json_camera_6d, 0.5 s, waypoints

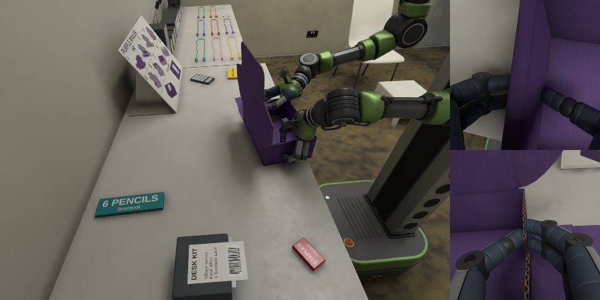R 135 -167 916, -88 46 14, -23 -66 72, 0, tips 0 -7 144, 12 7 146, -12 7 146. L 185 16 777, -37 75 55, -25 -65 72, 26, tips 0 24 129, 12 -19 130, -12 -20 130. Base. Camera 571, -3 -73 -68
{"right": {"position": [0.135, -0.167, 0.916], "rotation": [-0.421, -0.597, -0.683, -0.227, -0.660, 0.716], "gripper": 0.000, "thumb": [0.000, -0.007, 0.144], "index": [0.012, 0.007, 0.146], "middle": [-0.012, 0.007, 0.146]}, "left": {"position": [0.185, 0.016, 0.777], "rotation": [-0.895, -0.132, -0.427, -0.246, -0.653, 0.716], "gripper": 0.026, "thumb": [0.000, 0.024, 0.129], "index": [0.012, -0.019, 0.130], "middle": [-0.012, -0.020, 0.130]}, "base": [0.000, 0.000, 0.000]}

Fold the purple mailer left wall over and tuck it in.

{"right": {"position": [0.135, -0.166, 0.916], "rotation": [-0.412, -0.599, -0.686, -0.233, -0.659, 0.715], "gripper": 0.000, "thumb": [0.000, 0.018, 0.128], "index": [0.012, -0.014, 0.134], "middle": [-0.012, -0.011, 0.137]}, "left": {"position": [0.187, 0.020, 0.774], "rotation": [-0.889, -0.129, -0.439, -0.246, -0.675, 0.696], "gripper": 0.005, "thumb": [0.000, 0.013, 0.124], "index": [0.012, -0.010, 0.126], "middle": [-0.012, -0.008, 0.126]}, "base": [0.000, 0.000, 0.000]}
